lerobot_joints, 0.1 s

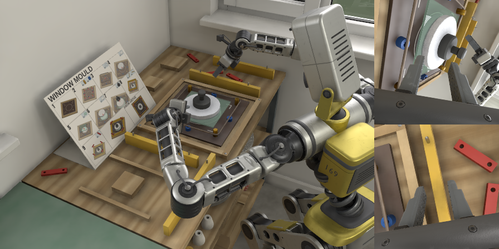R joints 96 11 -87 58 -97 67 19, 648 -18 853, 44 24 -86, 48 -88 0, 33. L joints 117 94 -109 116 -54 49 50, 430 288 899, 52 -68 -52, 32 -41 86, 37. Torso joints 218. Base. Camera -515 863 1773, 65 -40 -64, -54 -84 -2
{"right_j1.pos": 95.7, "right_j2.pos": 11.4, "right_j3.pos": -87.5, "right_j4.pos": 57.5, "right_j5.pos": -96.8, "right_j6.pos": 67.4, "right_j7.pos": 19.2, "right_grip.pos": 30, "left_j1.pos": 117.5, "left_j2.pos": 94.1, "left_j3.pos": -108.9, "left_j4.pos": 116.3, "left_j5.pos": -53.6, "left_j6.pos": 48.9, "left_j7.pos": 49.5, "left_grip.pos": 34, "t1.pos": 217.6, "forward.pos": 0.0, "left.pos": 0.0, "turn_left.pos": 0.0}

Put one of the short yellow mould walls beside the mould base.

{"right_j1.pos": 95.4, "right_j2.pos": 17.7, "right_j3.pos": -88.3, "right_j4.pos": 69.1, "right_j5.pos": -98.5, "right_j6.pos": 67.3, "right_j7.pos": 25.0, "right_grip.pos": 30, "left_j1.pos": 117.5, "left_j2.pos": 94.0, "left_j3.pos": -108.9, "left_j4.pos": 116.3, "left_j5.pos": -53.6, "left_j6.pos": 48.9, "left_j7.pos": 49.6, "left_grip.pos": 34, "t1.pos": 217.6, "forward.pos": 0.0, "left.pos": 0.0, "turn_left.pos": 0.0}
